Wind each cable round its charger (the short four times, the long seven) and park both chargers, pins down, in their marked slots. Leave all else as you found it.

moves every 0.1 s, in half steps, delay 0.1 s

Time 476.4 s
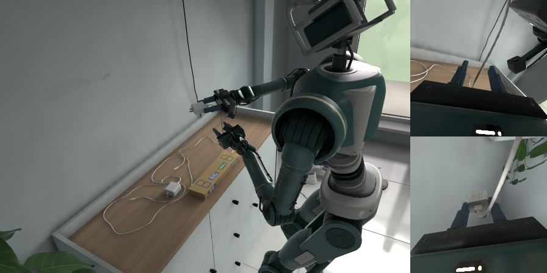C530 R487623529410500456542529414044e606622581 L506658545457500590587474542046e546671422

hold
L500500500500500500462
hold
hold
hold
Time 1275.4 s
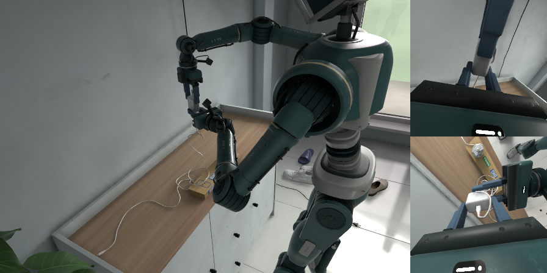C530 R479613522500600500555500417051e551556544 L479626525445501583583500555028e508633404

R500500500500500500490
R500500500500500500490
R500500500500500500490
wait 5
L500498500502500500524
hold
L498500500500500500500
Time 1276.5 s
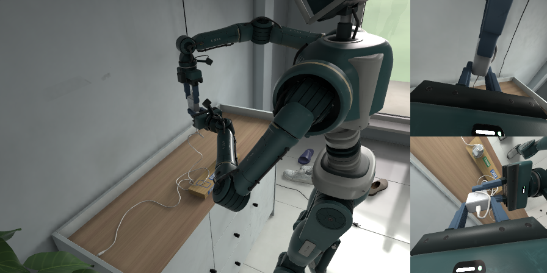C530 R479613522500600500555500417050e550556544 L479626525445500583583500555032e508633404

hold
L500500500
hold
L504500494500500500512
L513500481
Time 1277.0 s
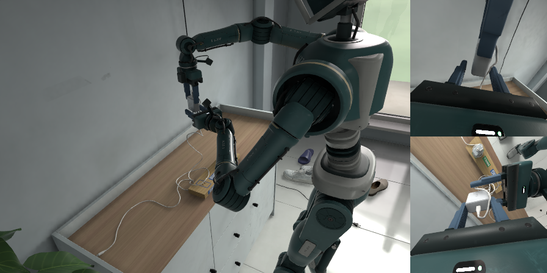C530 R479613522500600500555500417050e550556544 L479626525445500583583501555054e508633404

L524500465
L533498450
R500498500500478500500 L531498444500508500500
R500498500500434500500 L519500447500520500500
R500500500500402500500 L505500456500530502500
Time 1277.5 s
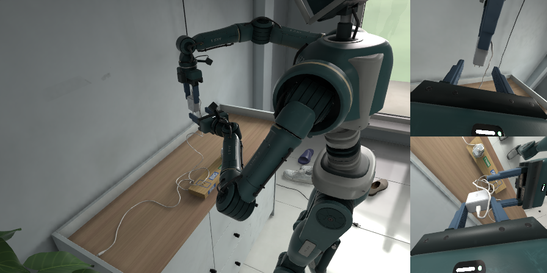C530 R479613522500600500561500420050e550556544 L485626515447501585585500553064e510632393

R500500500500390500500 L496500464500536502500
R500500500500388498500 L492500470500536500500
R500500500500388498500 L491502474500532500500
R500500500498390498500 L493502478500526500500
R500498500498390500500 L495500482500518500500
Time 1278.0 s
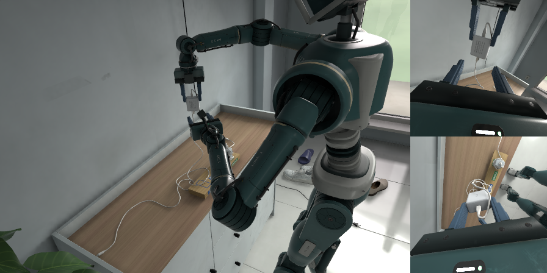C530 R479613522500600500600500507050e550558544 L484626505474500597597500526064e508623377

R500498500500388500500 L497500488500512500500
R500500500500388500500
R498500500500388498500
R500500500498388498500
R500498498498388500500
